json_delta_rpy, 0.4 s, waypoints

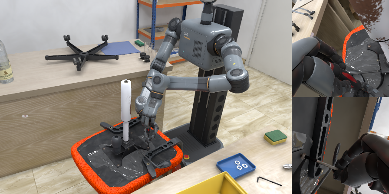R 566 219 696, 68 52 -51, -61 79 0, 0, tips 17 44 123, 24 54 126, 6 47 124, -13 54 120. L 573 229 826, -6 -7 -100, -82 -57 9, 22, tips 19 -29 123, 25 -68 124, 6 -67 124, -13 -41 62. Camera 1092 1025 1584, -45 -71 -54, -86 52 3

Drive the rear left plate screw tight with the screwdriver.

{"right": {"position": {"x": -2.0, "y": -0.8, "z": 0.3}, "rotation": {"roll": -0.1, "pitch": 0.0, "yaw": 0.0}, "thumb": {"thumb_x": 1.1, "thumb_y": 14.0, "thumb_z": -5.9}, "index": {"index_x": -1.0, "index_y": -12.0, "index_z": -4.5}, "middle": {"middle_x": 0.0, "middle_y": -3.1, "middle_z": -1.8}, "ring": {"ring_x": 0.1, "ring_y": -0.4, "ring_z": 0.0}}, "left": {"position": {"x": -3.9, "y": 0.8, "z": -1.2}, "rotation": {"roll": -1.4, "pitch": -4.3, "yaw": -47.5}, "grip": 0.06, "thumb": {"thumb_x": -1.8, "thumb_y": -12.1, "thumb_z": -2.9}, "index": {"index_x": 0.0, "index_y": 6.6, "index_z": -1.8}, "middle": {"middle_x": 0.0, "middle_y": 5.9, "middle_z": -1.9}, "ring": {"ring_x": 0.0, "ring_y": 0.1, "ring_z": -2.7}}}
